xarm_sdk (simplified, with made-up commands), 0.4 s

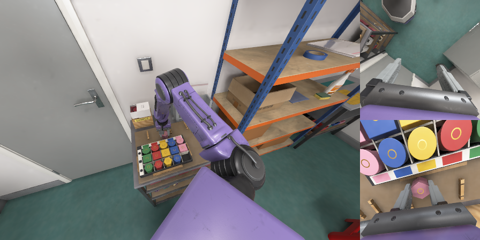R 513 -389 820, 0 0 -100, 60 80 0, 43. L 429 402 1228, 0 0 -100, 0 100 0, 94. Base. Head -50 47. Camera 101 -62 1507, 44 -53 -73, -77 -64 0
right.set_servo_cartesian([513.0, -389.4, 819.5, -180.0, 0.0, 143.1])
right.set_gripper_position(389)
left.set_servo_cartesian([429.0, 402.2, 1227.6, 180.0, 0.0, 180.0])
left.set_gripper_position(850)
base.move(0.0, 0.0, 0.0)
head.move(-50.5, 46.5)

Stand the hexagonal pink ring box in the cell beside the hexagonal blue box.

right.set_servo_cartesian([502.9, -387.8, 863.3, -180.0, 0.0, 145.1])
right.set_gripper_position(335)
